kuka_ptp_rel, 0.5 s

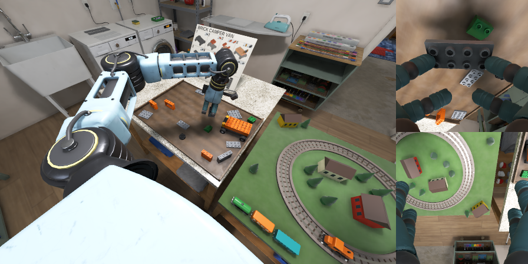R joints 132 6 -122 29 -48 115 110, 546 -165 1301, 0 0 -100, 0 100 0, 112, tips 19 -66 131, 19 66 131, -19 66 131, -19 -66 131. L joints 91 55 -92 98 -93 101 -108, 474 299 987, -11 18 -98, -87 -49 0, 47, tips 19 29 113, 19 -34 117, -19 -18 107, -19 19 107. Torso joints 715. Base. Head 40 53. Camera 111 49 1407, 46 39 -80, 64 -76 0

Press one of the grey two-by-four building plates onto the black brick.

R: PTP_REL {A1 0.13, A2 0.07, A3 0.04, A4 0.24, A5 0.03, A6 -0.03, A7 0.15}
L: PTP_REL {A1 -2.41, A2 -9.66, A3 -1.02, A4 -7.97, A5 -2.98, A6 -3.41, A7 -8.88}
L: GRIP(31.8)
